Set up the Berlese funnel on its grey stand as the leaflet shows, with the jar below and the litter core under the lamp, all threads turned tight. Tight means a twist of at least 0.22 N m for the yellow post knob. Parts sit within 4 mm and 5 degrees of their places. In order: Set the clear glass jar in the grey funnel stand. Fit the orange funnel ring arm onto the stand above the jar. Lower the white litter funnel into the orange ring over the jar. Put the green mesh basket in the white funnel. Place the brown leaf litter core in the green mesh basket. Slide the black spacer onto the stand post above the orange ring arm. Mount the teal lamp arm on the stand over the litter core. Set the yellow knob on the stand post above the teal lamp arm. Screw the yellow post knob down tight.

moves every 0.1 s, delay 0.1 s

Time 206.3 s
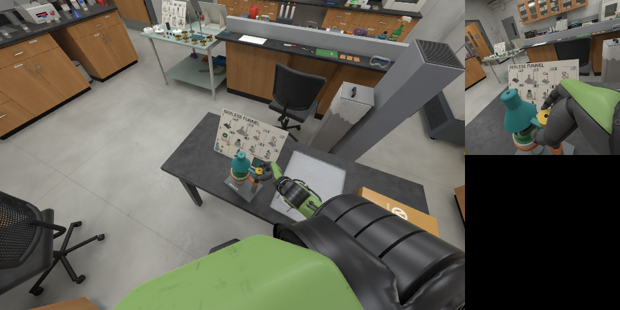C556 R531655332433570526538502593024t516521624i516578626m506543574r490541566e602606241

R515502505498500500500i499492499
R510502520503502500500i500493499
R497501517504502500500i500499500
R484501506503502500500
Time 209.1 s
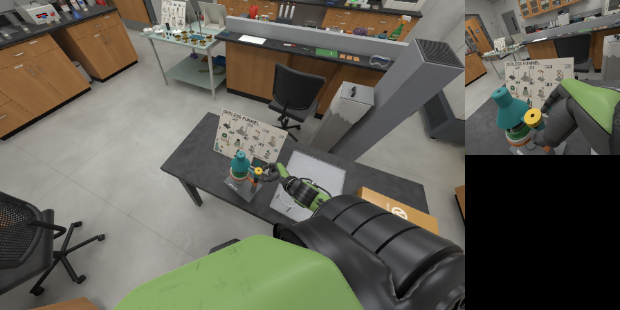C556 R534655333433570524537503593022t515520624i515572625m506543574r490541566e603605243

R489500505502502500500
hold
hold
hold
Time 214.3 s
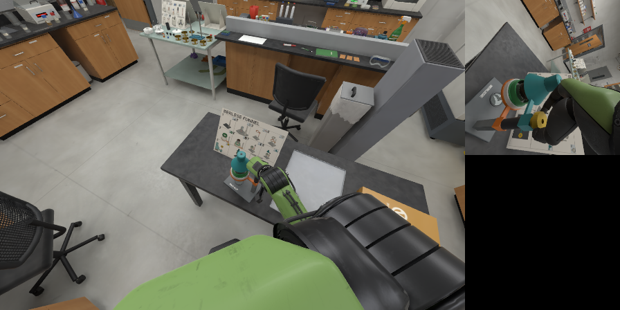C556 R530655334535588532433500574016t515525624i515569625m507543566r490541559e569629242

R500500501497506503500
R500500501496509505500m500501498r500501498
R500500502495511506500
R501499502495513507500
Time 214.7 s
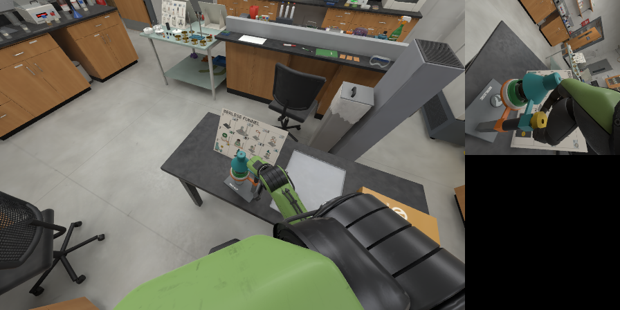C556 R530655334532592524441500581016t513525624i516569625m507544564r490542556e567630245

R501499502495514508500
R502499502496514507500
R502499502496513507500t506522493m500501499r499501500
R501500501497512507500
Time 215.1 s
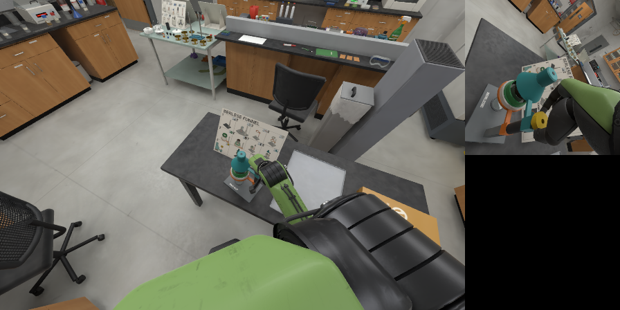C556 R530655334525596512458500591016t513525624i516568625m507544563r490542556e567630249

R501500501498511506500
R501499501498509505500
R501500501498506503500
R501500500499503501500
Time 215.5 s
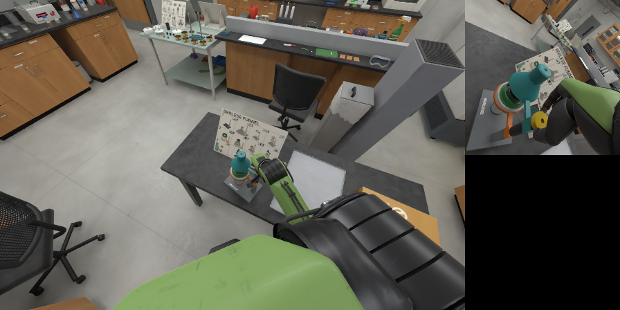C556 R530655334518598505472500596017t513525624i516568625m507545562r489543556e567630250

hold
R500500500
hold
R500500500500501501500t506522494
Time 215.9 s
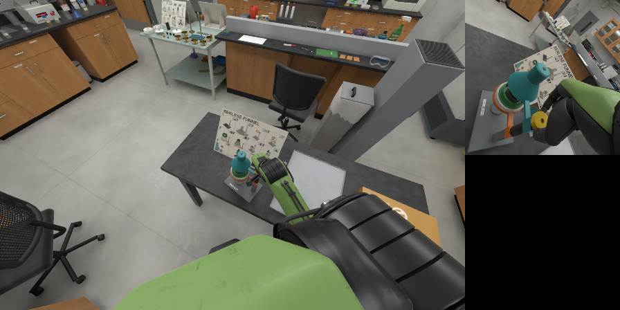C556 R530655334518598505473500596017t514525624i516568625m507545562r489543556e567630250

R500500500500504502500
R501500501499507504500
R501500501498510505500
R501500500498512507500
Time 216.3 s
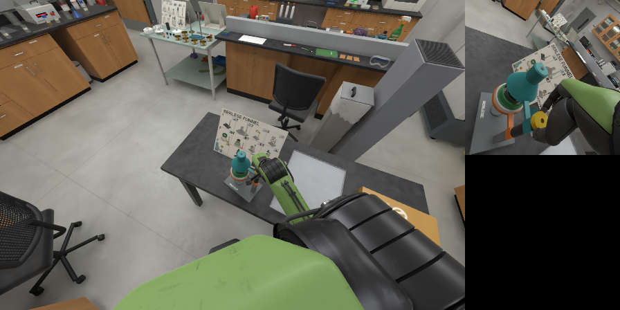C556 R530655334513599502482500598017t514525624i516568625m507545562r489543556e568630251

R501500500499513508500
R502500500500514508500
R502500500500514509500t508522493
R502500500500514509500
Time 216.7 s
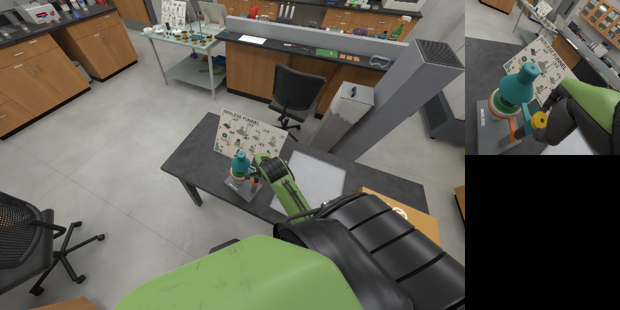C556 R530655334500600500502500600017t514525624i516568625m507545562r489543556e570629251

R502500500500512508500
R501500500501510507500
R501500500501508506500
R501500500500506504500
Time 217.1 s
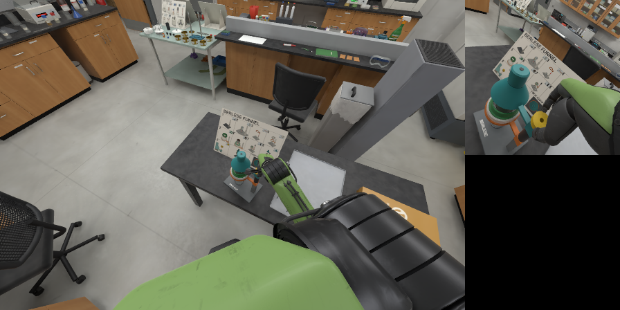C556 R531655334490599502518500598017t515525624i516568625m507545562r489543556e572628250

R500500500500503502500
hold
hold
R500500499500503503500
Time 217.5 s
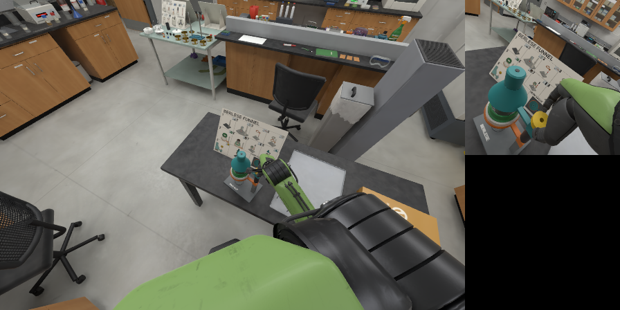C556 R531655334488599503520500598017t515525624i516568625m507545562r489543556e572628250

R501500499501507505500
R501500499502509507500
R501500499502509508500
R501500499502507507500
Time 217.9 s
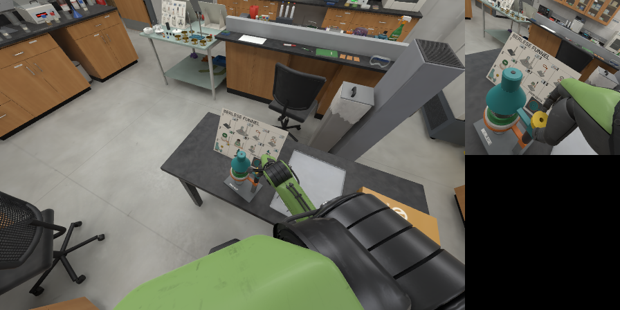C556 R531655334480598506529500596017t515526624i516569625m507545562r489543556e575627248

R501500499502505506500
hold
hold
hold
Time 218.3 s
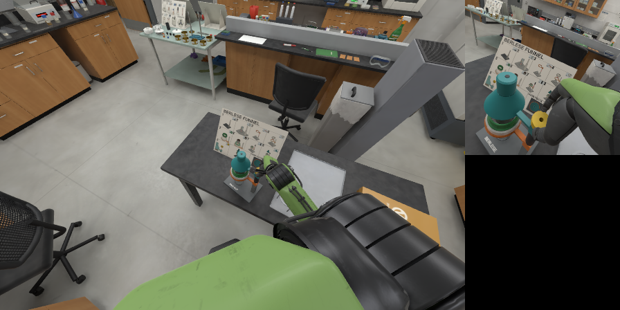C556 R531655334474596510535500594017t515525624i516569625m507545562r489543556e577626247

R500500500500501500500t503511498i500490498
Rt501500500i500499500
Rt500499500i500501500
Rt500498500i500503500
Rt500497500i500503500
Rt500494500i500505500m500499503r500499502
Rt500495500i499503500m500499506r500499505
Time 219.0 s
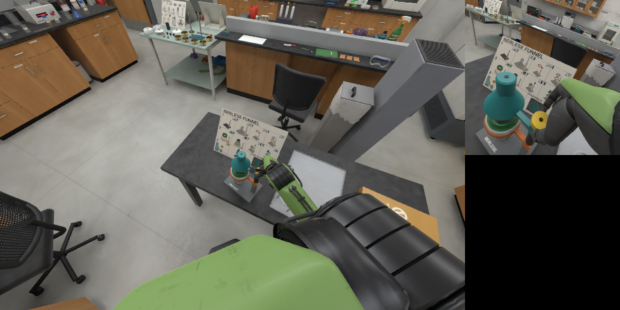C556 R531655334474596510535500594022t515522624i516573626m507545562r489543556e577626247

Rt500497500
Rm500500506r501499505
R500500500500500500500m500500506r501499505
hold
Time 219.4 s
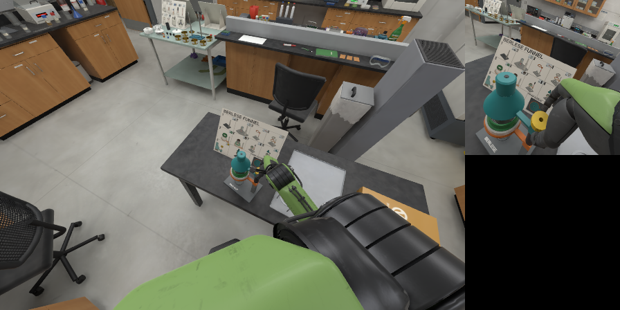C556 R531655334474596510535500594027t515518624i515575626m507544570r490542562e577626247

Rm500500503r500499503
hold
hold
R499499500499497497500
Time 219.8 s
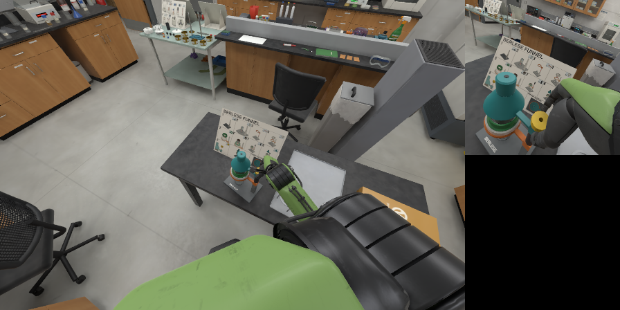C556 R531655334475596509535500594027t515518624i515575626m507544574r490540566e577626247

R498499500498494494500
R497499501497491491500
R498500501497489489500
R498499501498487489500
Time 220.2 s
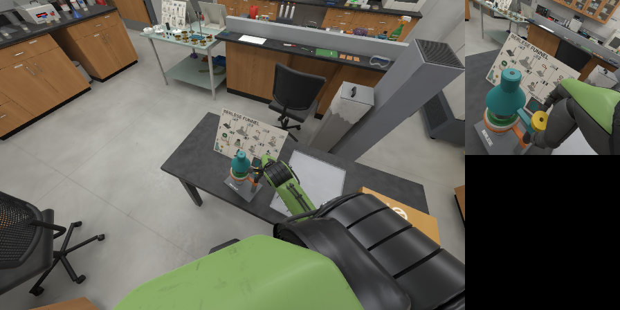C556 R531655334488599503521500598027t515518624i515575626m507544574r490540566e573628249

R497500500498486489500
R497500500499485489500
R498500500500485490500
R498500500500485490500
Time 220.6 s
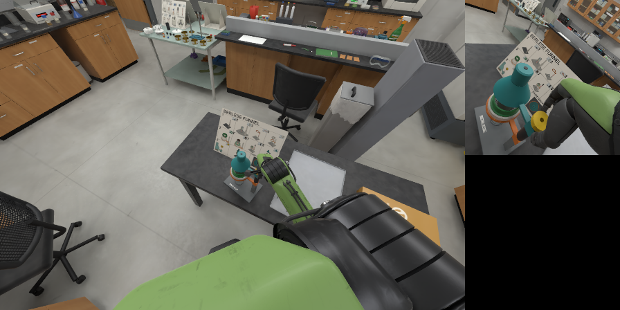C556 R531655334503600500498500600027t515518624i515575626m507544574r490540566e570629251

R497500499500485490500
R497500499501485491500
R498500499502484491500
R498500499502484491500
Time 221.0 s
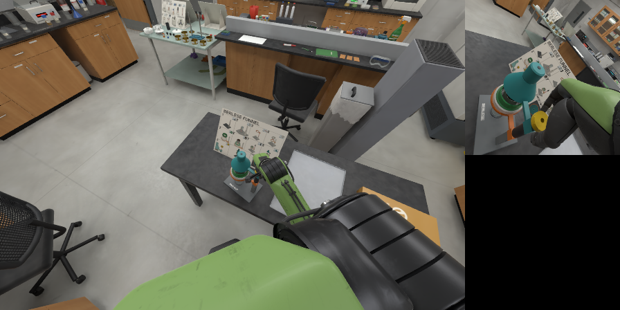C556 R530655334517598505474500597027t515518624i515575626m507544574r490540566e568630250

R498500499503485491500
R498500499503485491500
R498501498504485491500
R499501498505485492500
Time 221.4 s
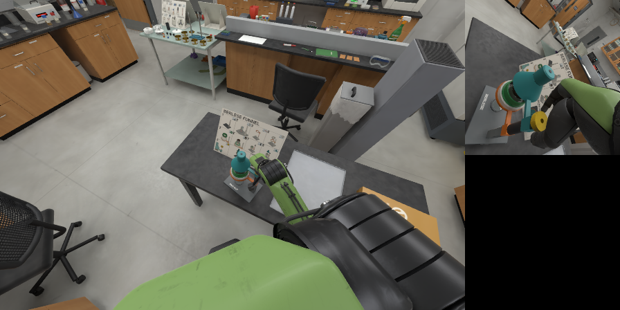C556 R530655334527595514455500589027t515518624i515575626m507544574r490540566e567630248

R499501497505485492500
R499500498505486492500
R499501498505488493500
R499501499504491495500
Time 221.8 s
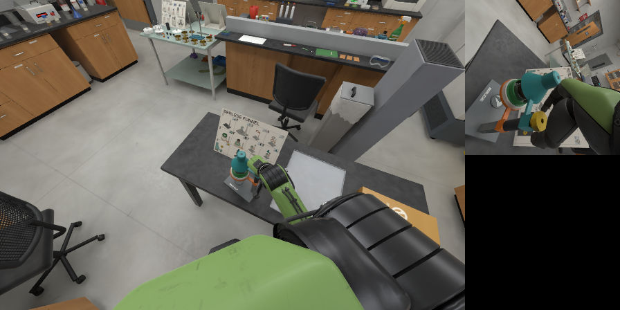C556 R530655334534590528436500577027t515518624i515575626m507544574r490540566e568630244

R499501499503494496500
R499500499502497498500
hold
R500500500500500500500
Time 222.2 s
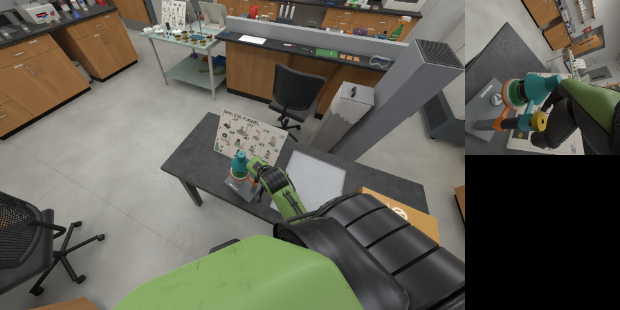C556 R530655334535588532433500574027t515518624i515575626m507544574r490540566e569629242

Rt500504500i500495500
Rt500505500
Rt500505500i500494500
Rt500504500i500494500
Rt500504500i500499500
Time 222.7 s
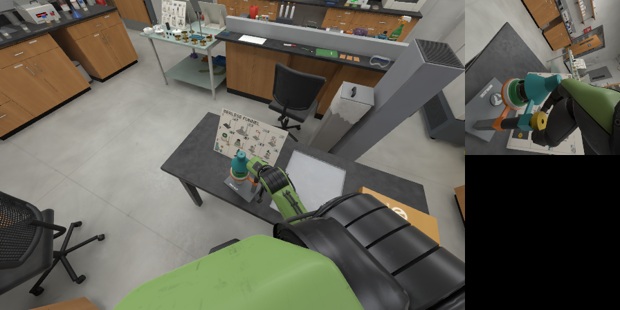C556 R530655334535588532433500574020t515522625i515570626m507544574r490540566e569629242

Rt501507499i501492498
Rt501515496i502484495m500500497r500500497
Rt502521494i503477493
Ri503479493m500500497r500500497
Rt502521494i503478493m500500497r500500497
Rm500500497
Rm500500497r500500497
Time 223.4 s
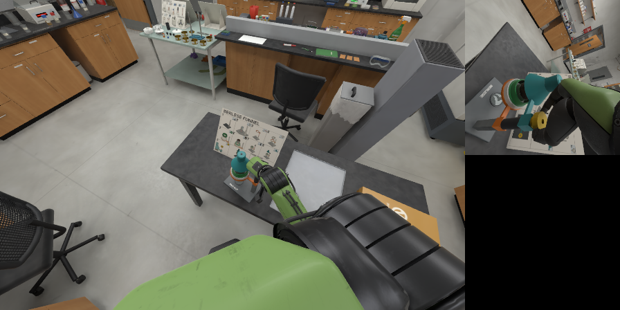C556 R530655334535588532433500574017t515524624i515568625m507544568r490540560e569629242

hold
Rm500500497r500501497
R500499500499503502500
R500499501497506503500
R501499502496509505500m500501497r500501498
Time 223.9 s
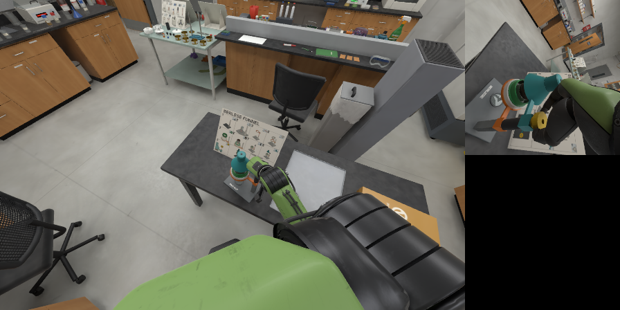C556 R530655334534590528436500577017t515524624i515568625m507544565r490541557e568630243

R501499502495511506500
R501499502495513507500
R502499502495514508500
R502499501496514508500
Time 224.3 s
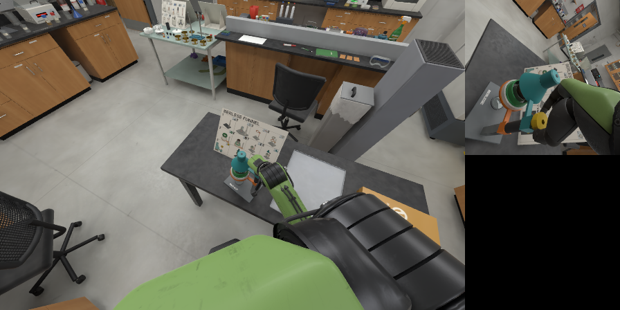C556 R530655334528595516451500587018t513524624i515568625m507545563r490542556e567630247

R502499501496514507500
R503499501497513507500
R502499501498511506500t506522494i503479494r500501500
R502499500498508504500
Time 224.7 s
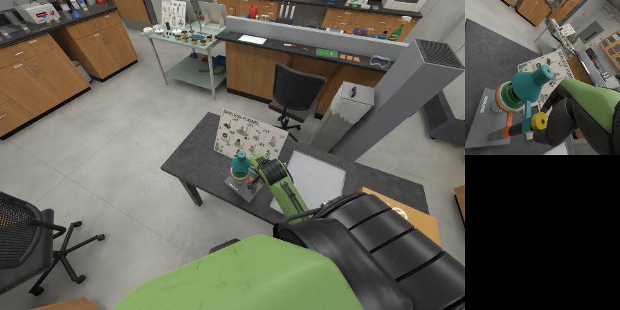C556 R530655334519598506470500595018t513524624i516568625m507545563r490543556e567630250

R502499500499506503500
hold
hold
R501500500499504502500
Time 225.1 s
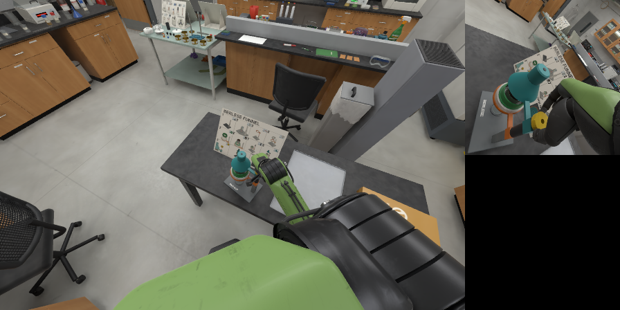C556 R530655334517598505474500597018t514524624i517568625m507545563r490543556e568630250

R501500500499507504500
R502500500499510505500
R502500500498512507500
R502500500498513508500t507522494
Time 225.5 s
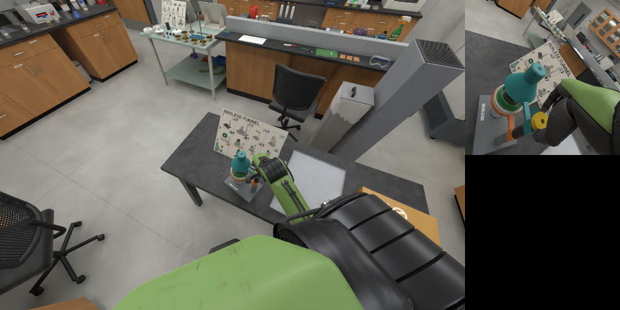C556 R530655334508600501489500599017t513524624i517568625m507545563r490543556e568630251

R503500500499514508500
R503500500500514508500
R503500499500514509500
R503500499500513508500t510522494
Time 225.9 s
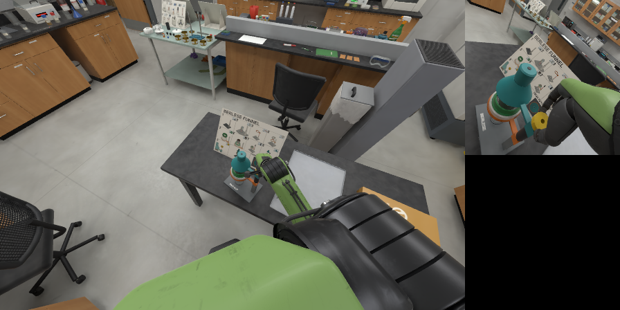C556 R530655334497600500507500600017t512525624i517568625m507545563r490543556e570629251

R502500499501511507500
R502500499501508506500
R502500499500506504500
R502500499500504502500t512521494
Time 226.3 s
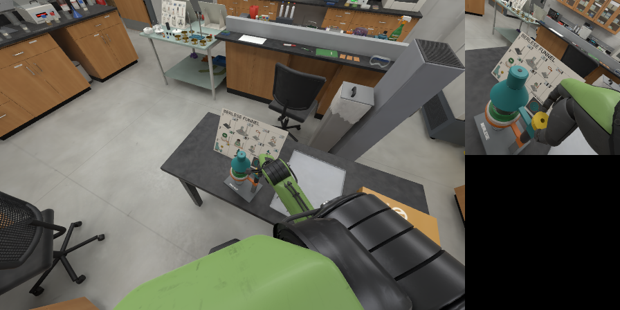C556 R530655334488599502519500598016t511525624i517568626m507545563r490543556e572628250

hold
hold
R501500499500504502500t513521494i500479493
R502500499501507505500
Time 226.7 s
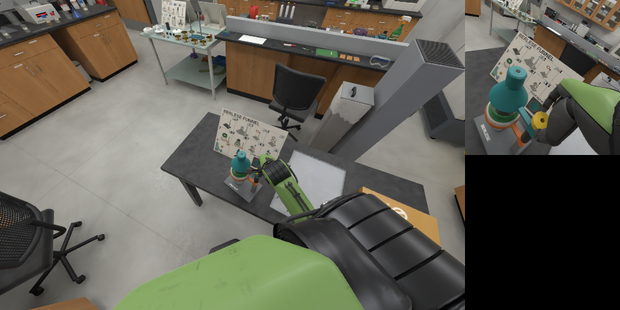C556 R530655334485599503523500597016t511525624i516568625m507545563r490543556e572628249

R503500499502509507500t515521494
R503500499502509508500
R503500499502508507500i503480494
R503500499501506505500
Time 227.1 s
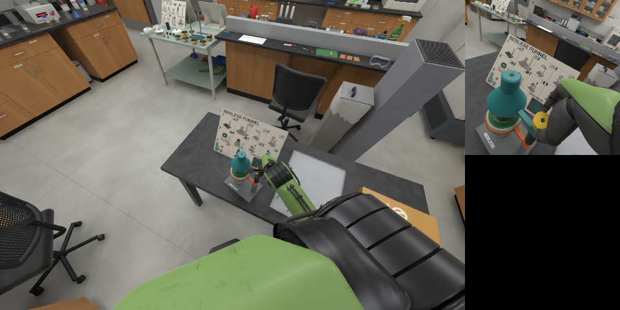C556 R530655334476597508532500595017t511525624i515569625m507545563r490543556e575627247

R503500499501504503500
hold
hold
Rt511515496i500484495
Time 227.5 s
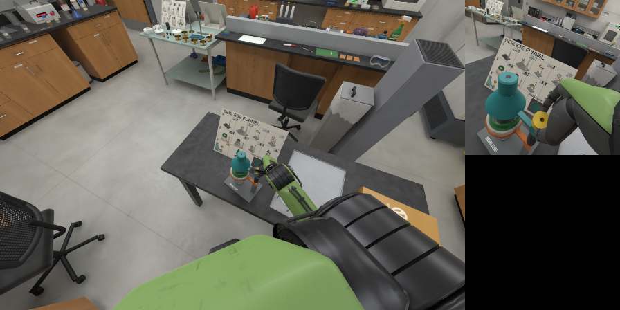C556 R531655334474596510535500594019t511525624i517571626m507545563r490543556e577626246

Rt504505499i500494499
Rt500499500i500501500
Rt500498500i500502500
Rt501496500i500503500
Rt501496500i500503500
Rt502495500i499504499m500499505r500498504
Rt502496501i498502500m500498507r500499505
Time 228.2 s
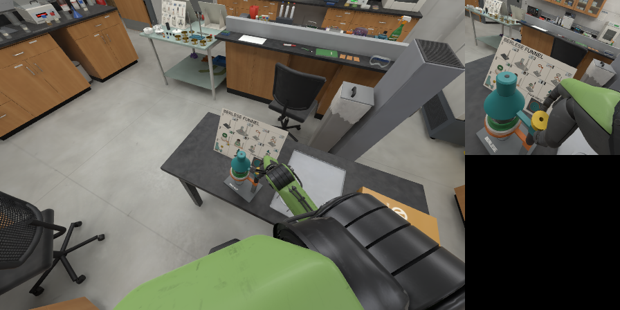C556 R531655334474596510535500594025t512520624i517575625m507544565r490542558e577626247

Rt502498501i498501500m500499508r500499505
Rt502499500m499500506r500499506
Rm499500504
Rt501500500m500500503r500499504
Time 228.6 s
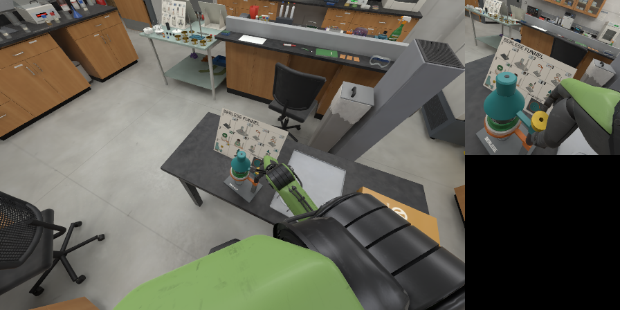C556 R531655334474596510535500594026t514518624i515575626m506543573r490541564e577626247

hold
hold
Rt500497500i500503500
hold
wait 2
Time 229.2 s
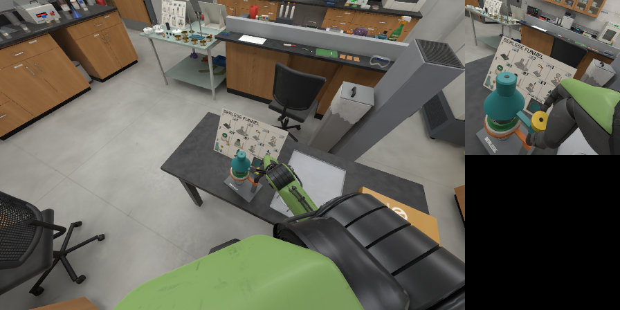C556 R531655334474596510535500594030t515516624i515578626m507543574r490540566e577626247

hold
hold
R502493498500502500500
R507486497500504500500
R518484493501506499500
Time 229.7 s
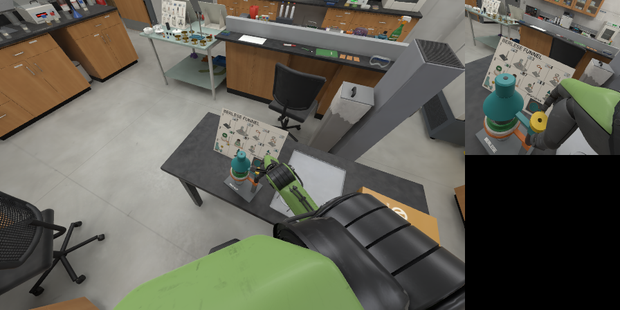C556 R532652334474596511538500593031t515515624i515578626m507543574r490540566e579625248

R529485488501508499500
R535485485502508499500
R536485486503506499500
R529489493504500499500
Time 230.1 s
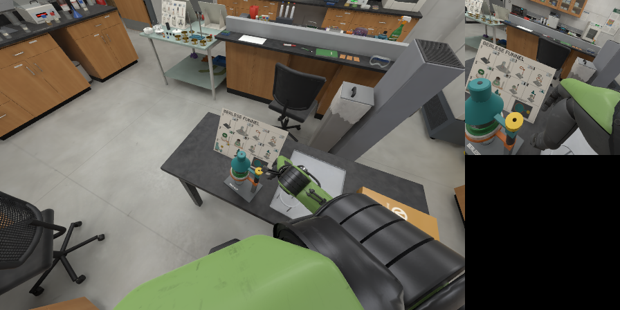C556 R546646328478596517548496588031t515515624i515578626m507543574r490540566e602606250

R520492502503493499500
R510495504501489500500
R502499501498488501500
R497501497496490502500
